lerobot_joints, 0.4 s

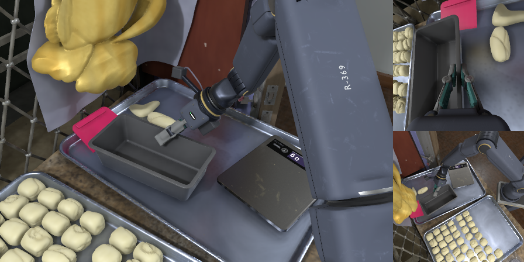R joints 5 49 -4 98 72 47 76, 612 84 57, 26 63 -73, 67 -67 -33, 9. Camera 29 221 600, 71 -26 -66, -30 -95 5
{"j1.pos": 4.6, "j2.pos": 49.3, "j3.pos": -4.1, "j4.pos": 98.2, "j5.pos": 72.3, "j6.pos": 46.9, "j7.pos": 76.1, "grip.pos": 9}

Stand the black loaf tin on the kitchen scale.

{"j1.pos": 4.7, "j2.pos": 46.0, "j3.pos": -5.0, "j4.pos": 99.5, "j5.pos": 70.7, "j6.pos": 48.0, "j7.pos": 78.2, "grip.pos": 0}
